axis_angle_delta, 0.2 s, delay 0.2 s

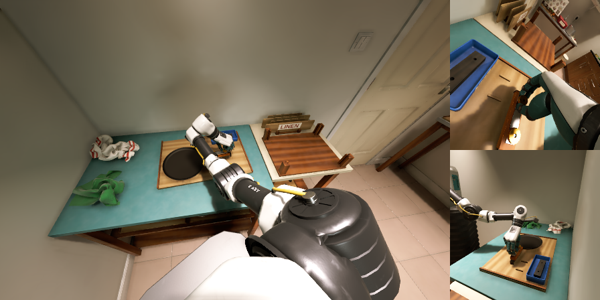R 508 -409 874, 0 0 -100, -52 -85 0, 17, tips 17 30 124, 24 62 125, 7 63 124, -10 43 56, -22 42 51. Base. Head -38 47. Camera 63 -52 1493, 53 -42 -74, -62 -79 1

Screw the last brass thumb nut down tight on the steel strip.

position: -0.2 -0.2 0.1; rotation: -0.03 0.03 -1.00 6.6; gripper: 2.5; thumb: 0.0 -0.5 0.0; index: 0.0 0.5 0.0; middle: 0.0 0.5 0.0; ring: 0.0 0.0 0.0; little: 0.0 0.0 0.0
base: 0.0 0.0 0.0
head: 0.1 0.0
